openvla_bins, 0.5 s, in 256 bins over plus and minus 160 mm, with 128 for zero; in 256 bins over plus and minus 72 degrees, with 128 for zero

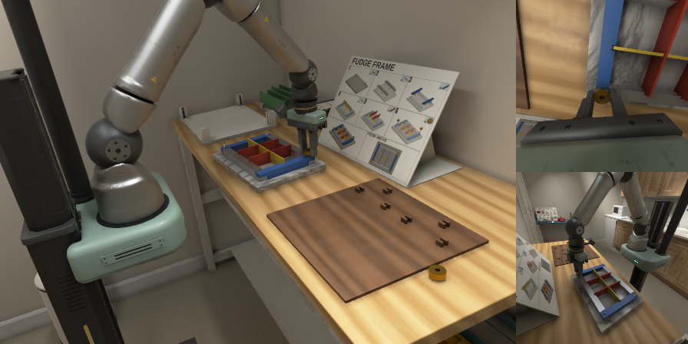R 147 -63 1176, 12 90 42, -64 -25 72, 28. Camera 513, -12 -90 -42

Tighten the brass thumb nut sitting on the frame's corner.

128 128 128 141 221 171 1
